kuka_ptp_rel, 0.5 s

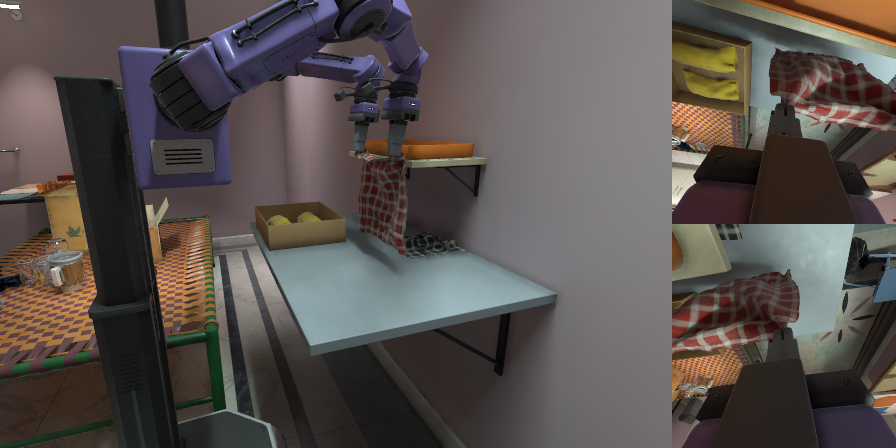R joints 121 26 61 84 -21 -105 80, 522 -120 1133, -14 0 -99, 1 -100 0, 3. L joints 123 19 59 80 -18 -101 80, 521 81 1132, -14 0 -99, 0 -100 0, 3. Torso joints 832. Base. Camera 57 -903 1191, 36 90 -26, 93 -37 -1

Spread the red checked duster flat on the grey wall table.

R: PTP_REL {A1 -0.49, A2 0.12, A3 0.04, A4 0.25, A5 -0.69, A6 0.53, A7 -0.09}
R: GRIP(1.4)
L: PTP_REL {A1 -0.65, A2 0.17, A3 0.27, A4 0.16, A5 -0.79, A6 0.34, A7 0.08}
L: GRIP(2.1)
SET_torso({t1 4.5})
